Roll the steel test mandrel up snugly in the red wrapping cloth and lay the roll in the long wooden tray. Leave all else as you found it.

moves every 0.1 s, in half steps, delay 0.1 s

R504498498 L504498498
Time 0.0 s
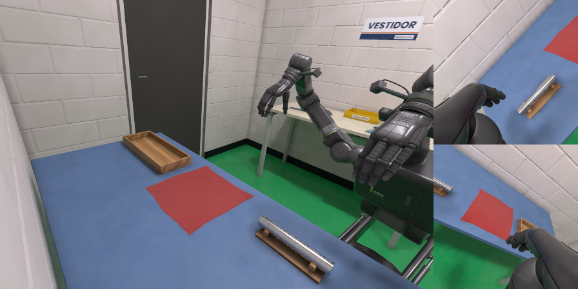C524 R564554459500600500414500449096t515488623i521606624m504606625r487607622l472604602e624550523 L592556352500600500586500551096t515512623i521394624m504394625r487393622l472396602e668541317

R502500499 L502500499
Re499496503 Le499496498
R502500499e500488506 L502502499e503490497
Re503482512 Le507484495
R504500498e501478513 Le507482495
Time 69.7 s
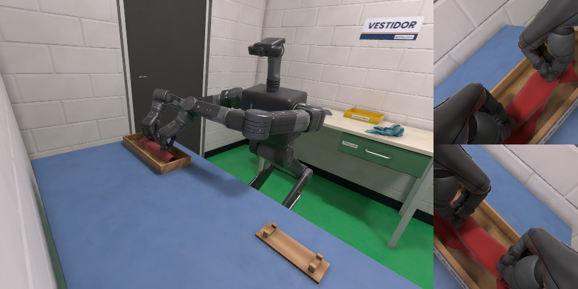C524 R429605486509599495451500413000t514545623i521549625m504548625r488547622l472549609e460583579 L450604465495599509589500545000t511455622i520455624m503451626r488453622l473411609e539556424

Lm502510495l500502500
Lt508476488
hold
Ll500501500
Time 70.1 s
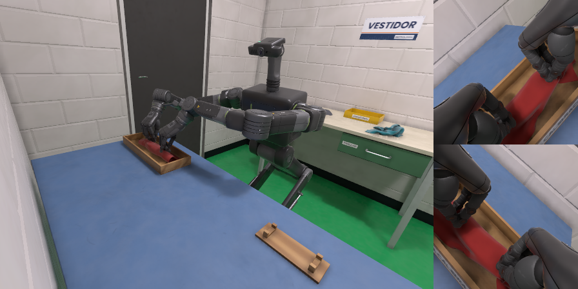C524 R429605486509599495451500413000t514545623i521549625m504548625r488547622l472549609e460583579 L450604465495599509589500545000t513453622i522454624m506448627r488453622l473413609e539556424

Ll500501500
Ll500501500
Ll500501500
Ll500501500
Ll500501500
Ll500501500
R498498496 L498498496l500501500
R492498490 L494500490l500501500
R488498486 L488500486l500501500
R484496483 L483500481l500501500
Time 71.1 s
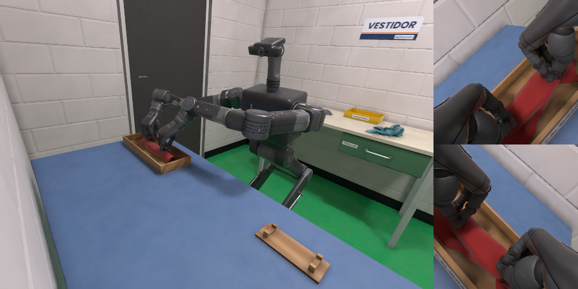C524 R428605486509599495451500413000t514545623i521549625m504548625r488547622l472549609e460583578 L449604465495599509589500545000t513453622i522454624m506449627r488453622l473417609e539557424

R483498481 L482500477l500501500
R482498482 L479502476l500501500
R483500481 L480504478l500501500
R481502480 L480506478l500501500
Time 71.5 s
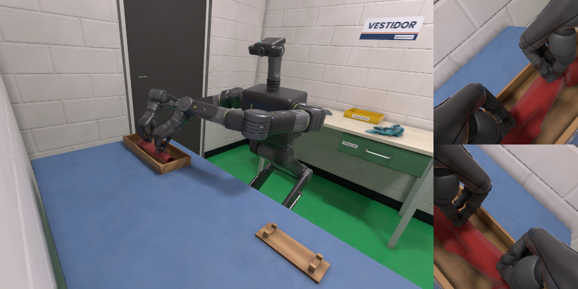C524 R424604482509599495451500413000t514545623i521549625m504547624r488546621l472549609e459584573 L445604461495599509589500545000t513453622i522454624m506449626r488453622l473418609e538557426

R481502480 L480506478l500501500
R482504482 L480506478l500501500e494500511
R484504483 L483506481l500501500
R488504486 L486500486
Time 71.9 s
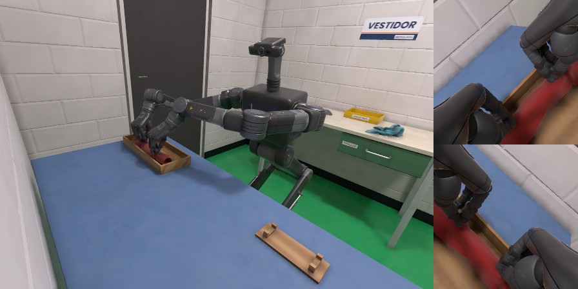C524 R420604478509599495451500413000t514545623i521549625m504546624r488547622l472549609e457584568 L441604456495599509589500545000t513453621i522454624m506448627r488453622l473419609e537558427

R491502489 L489498489l500501500
R492502490 L491496489l500501500
R495500493 Ll500501500
R499496498 L499494498l500501500
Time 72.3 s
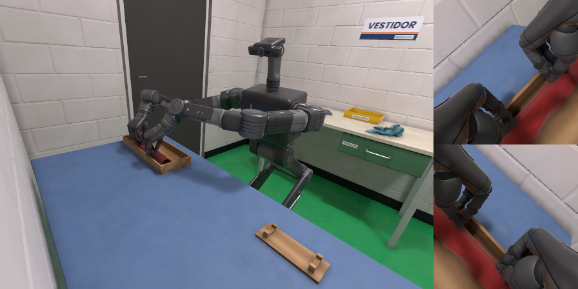C524 R417605475509599495451500413000t514546622i521550625m504547624r488547622l472549609e457585564 L438605454496599509589500545000t513453621i522454624m506448627r488453622l472420609e536558429

R504484500 L503484501l500501500
R505470502 L505470502l500501500
R509452505 L511452506m498510494r500496500l500501500
R515438511 L515438511t505485493i498508496m498508495
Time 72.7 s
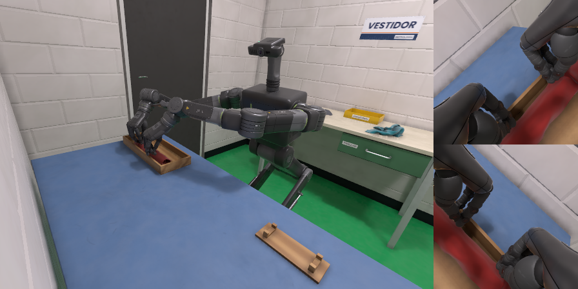C524 R417602475509599495451500413000t514546622i521550625m504547624r488547622l472549609e456584564 L437602454495599509589500545000t513453621i522454624m506448627r488453622l472421609e536556429

R516446513 L515446511t503494498i499503499m498505497
R510472509t504521489i498486493m501496497r500504500l500502500 L511470506t502503501i500498501m500502499
R503492503l501504500 Lt502504501i501498501m500501499
Rt505524487i498484492m500494496 Lt502504500
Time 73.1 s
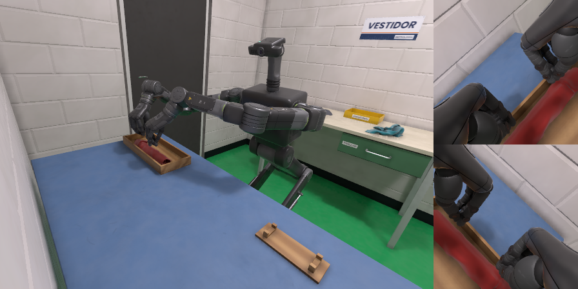C524 R419593477509599495451500413000t514546622i521550625m504548625r488548622l472550609e455580564 L440593455495599509589500545000t512453622i522452625m503448626r488450622l472422609e537552429

Rt503516493i498487495m500496498l500502500 Lt502502500
R504494500t502511495i499491496m500498499r500501500 L503494503t502502501i501498501m500501500r500499500
R508480503t502499498i501501499m500507501r499509501l498508501 L509478505t501510502i501490502m499492501r499491501l500499500
R509466507t500478502i502520502m499523502r499517501l498519502 L512464508t501524502i502477503m500482501r499478501l500497500
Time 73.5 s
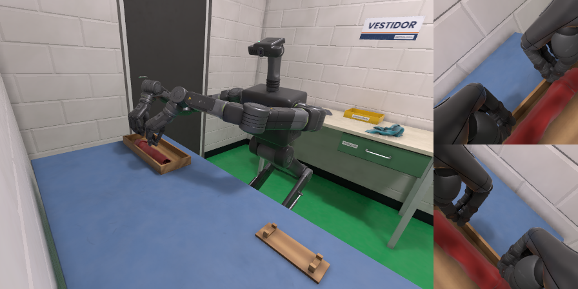C524 R419593477509599495451500413000t513546622i520552626m504549625r488551622l472553609e455580564 L440593455495599509589500545000t512456622i522451625m503448626r488449622l472422609e537552429

R513458512t501470502i502530502m498531501r500527500l500526500 L516454508t501530502i501473502m501476500r500475500l500495500e504472500
R516458513t500470502i500522501m500523501r501520499l501520499 L522456511t501523500i501475499r501483499e506472498
R518460517i499513498m501512499l502511498 L528458510t501512500i499485498m501487499r501491499e510472492
R519464520i499504498r500505499l501505499 L534464510t501504500i498492498r500494499e517470484
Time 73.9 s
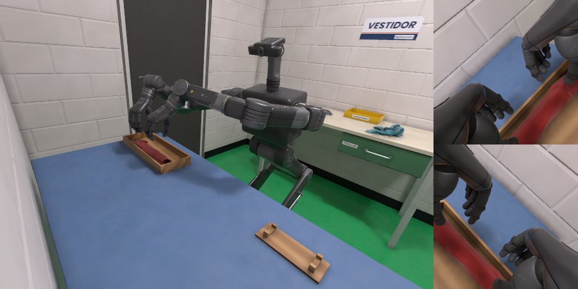C524 R421586479509599495451500413043t514519624i522577628m503577626r487576622l471578610e455578565 L442585457495599509589500545043t513484624i524426628m504425627r487425622l472417609e538547428

R521464524t500498500 L542468507i498498499e522462480
R525468529 L546472507e523470477
R526472531 L550476505t501499500i499501499m500500499e524478475
R527478534t501501501i500499500m500499500 L552480505
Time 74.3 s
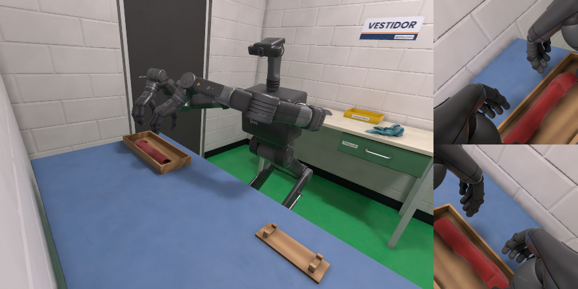C524 R425580484509599495451499413054t514512624i521581626m504581626r487581621l472583609e455575568 L449579459495599509589501545054t514488624i522419626m504419626r488419621l472417609e542540424

R527478534 L550480505
R527478534 L550480505
R526476532 L550480505
R524478531 L547480504
